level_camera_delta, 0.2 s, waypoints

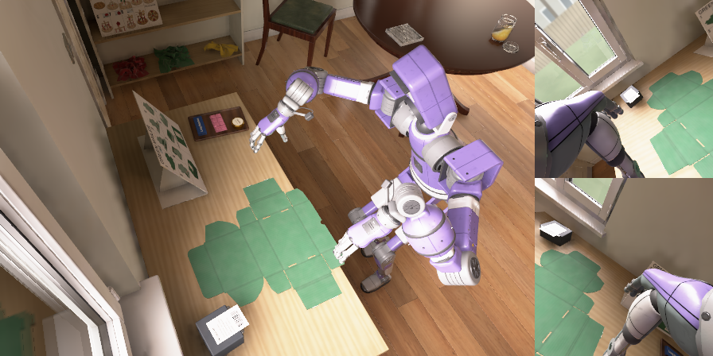R 41 1070 949, 0 100 0, -91 0 -41, 96, tips 15 -12 123, 21 106 124, 4 106 125, -13 107 122. L 279 1031 536, 0 100 0, 91 0 40, 96, tips 15 12 123, 21 -106 124, 4 -106 125, -13 -107 122. Base. Camera 1377, 2 80 60, 100 -3 0

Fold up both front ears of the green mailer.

R501499500500500500500 L501499500 B532490510
